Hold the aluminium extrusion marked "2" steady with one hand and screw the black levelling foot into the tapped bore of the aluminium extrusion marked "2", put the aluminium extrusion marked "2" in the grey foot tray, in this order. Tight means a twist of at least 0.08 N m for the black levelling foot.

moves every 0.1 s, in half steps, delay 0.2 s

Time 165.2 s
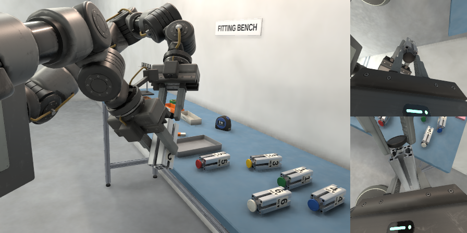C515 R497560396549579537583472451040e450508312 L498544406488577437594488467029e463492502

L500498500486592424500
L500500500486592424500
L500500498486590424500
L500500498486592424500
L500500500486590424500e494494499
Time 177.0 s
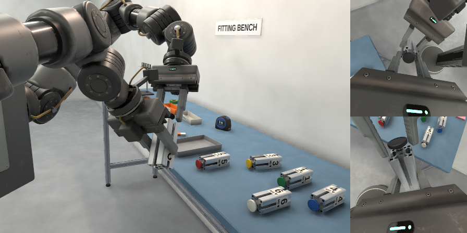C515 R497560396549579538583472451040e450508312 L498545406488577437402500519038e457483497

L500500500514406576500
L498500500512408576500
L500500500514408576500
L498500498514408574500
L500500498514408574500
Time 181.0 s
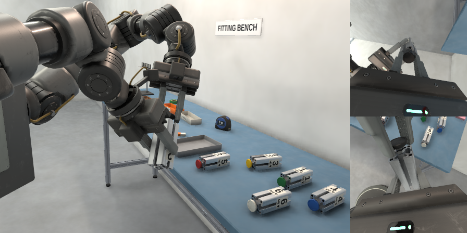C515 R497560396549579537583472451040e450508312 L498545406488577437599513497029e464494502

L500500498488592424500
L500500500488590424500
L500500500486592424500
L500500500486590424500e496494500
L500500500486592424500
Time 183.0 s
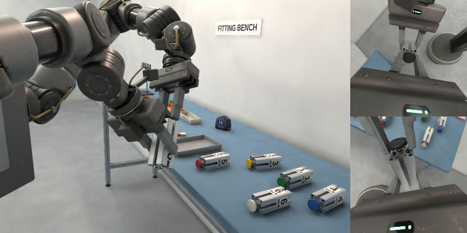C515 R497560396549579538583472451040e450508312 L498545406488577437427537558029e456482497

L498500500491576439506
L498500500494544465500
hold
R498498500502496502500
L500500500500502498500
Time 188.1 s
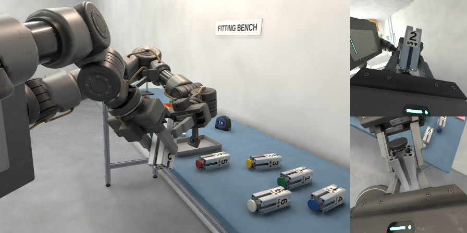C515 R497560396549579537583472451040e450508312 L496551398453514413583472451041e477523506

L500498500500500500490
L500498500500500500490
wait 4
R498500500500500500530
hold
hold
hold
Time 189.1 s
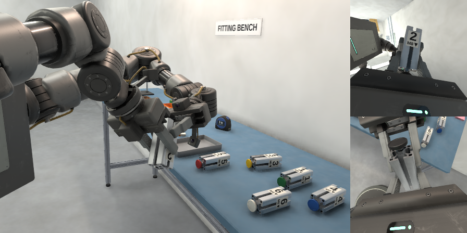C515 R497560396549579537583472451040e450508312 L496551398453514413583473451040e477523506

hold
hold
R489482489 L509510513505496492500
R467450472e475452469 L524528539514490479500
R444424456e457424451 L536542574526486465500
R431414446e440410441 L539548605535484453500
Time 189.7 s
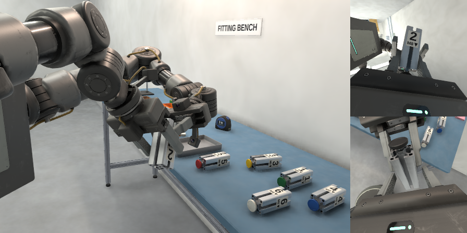C515 R497559396549579537583472451070e450507311 L496551399454515413583472451040e476522506

R430420442e434418439 L537546625542484448500
R430424440e434430437 L534542632544484446500
R443442452 L531536638546486447500
R467468470 L527534640550488449500
L525532641552490451500
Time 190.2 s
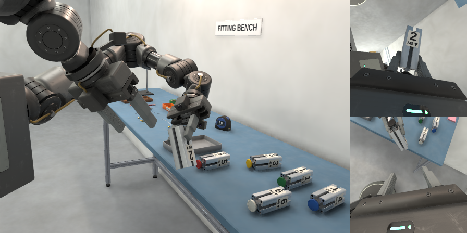C515 R482541384549578537582471451070e437489298 L505562423478551417576456452040e460510515

L525532645553492453500e426426496
L522530649553492453500e431432491
L518526649555492456500
L516526649559494456500
L516526651561494458500
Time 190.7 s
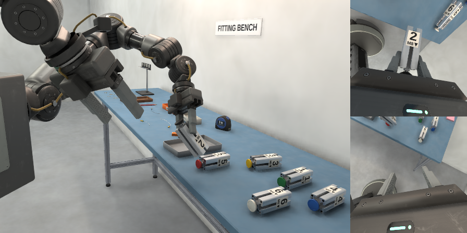C515 R478537380549579537583472451070e433486295 L512570457511582444561450439040e442495517

L516528651560494462500
L514530648562494464500
L510534646564494467500e484492498
L509542644566494469500e497506506
L506548629561494472500e513522513
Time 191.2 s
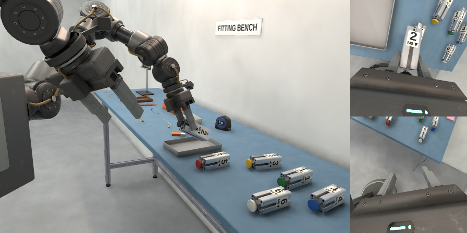C515 R478537380549579537583472451070e433486295 L516577492542590487549465420040e431487516

L505556603555494476500e528538519
L502554571544494483500
L500546538532494487500
L500526516519496492500
hold
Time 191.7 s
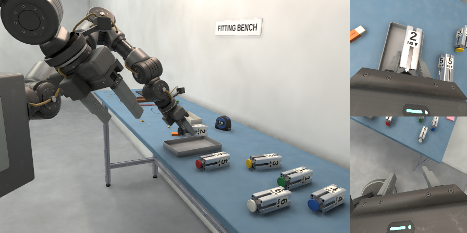C515 R478537380549579537583472451070e433486295 L517589520560575528548494413040e435493519

hold
R498500500
hold
L500502500
L500516500
L498532498502502500500
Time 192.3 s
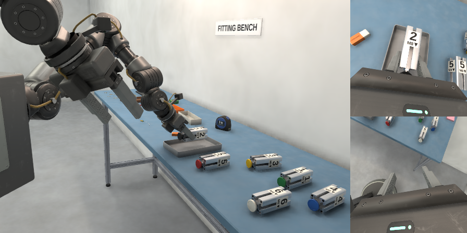C515 R478537380549579537583472451070e433486295 L517593522562571535550500413040e438496520

L498538498
L500534498
L500524500
L498516498
L498506500
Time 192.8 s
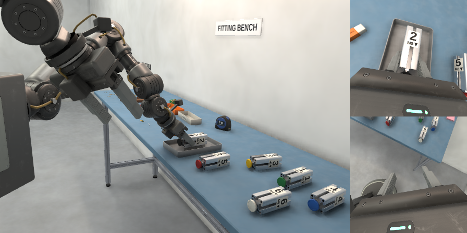C515 R478537380549579537583472451070e433486295 L518600522562570535549501413040e440502523

hold
L500502500
hold
hold
L500502500500500500524
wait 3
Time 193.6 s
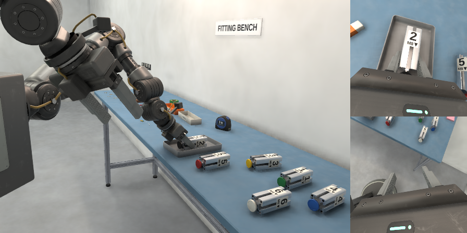C515 R478537380549579537583472451070e433486295 L517602521562570535549500413040e441504523

hold
hold
L490488495
L475470485
L464450478
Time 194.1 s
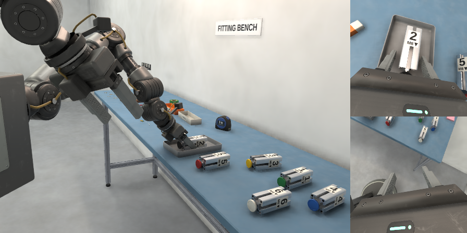C515 R478537380549579537583472451070e433486295 L517602521562570535549500413064e441504523

L458436475
L458426475
L460418478e455418455
L460410478e443416452
L460404476e425436466
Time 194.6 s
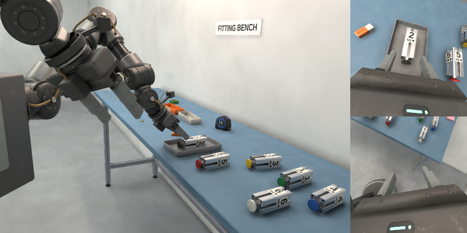C515 R478537380549579537583472451070e433486295 L509589516562570535549500413064e435492519

L468420480e429464486
L483456490
L496488500
hold
hold
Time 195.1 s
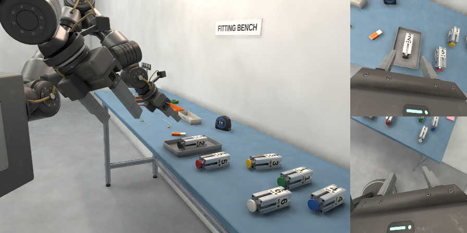C515 R478537380549579537583472451070e433486295 L501572512562570535549500413064e420479512

hold
hold
hold
hold
hold
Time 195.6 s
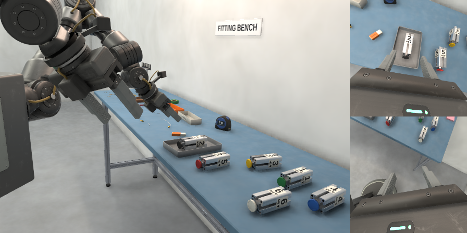C515 R478537380549579537583472451070e433486295 L502572513562570535549500413064e420479512

hold
hold
hold
hold
hold
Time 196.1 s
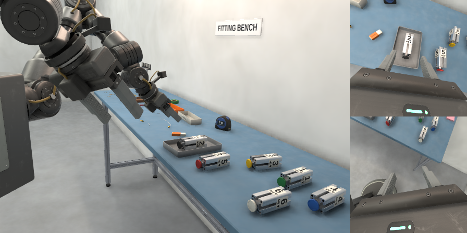C515 R478537380549579537583472451070e433486295 L502572513562570535549500413064e420479512

hold
hold
hold
hold
hold
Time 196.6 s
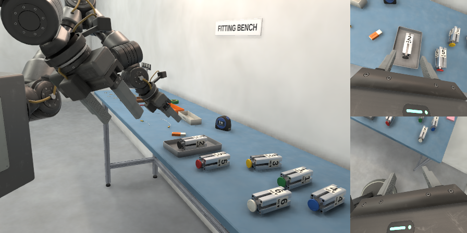C515 R478537380549579537583472451070e433486295 L502572513562570535549500413064e420479512

done
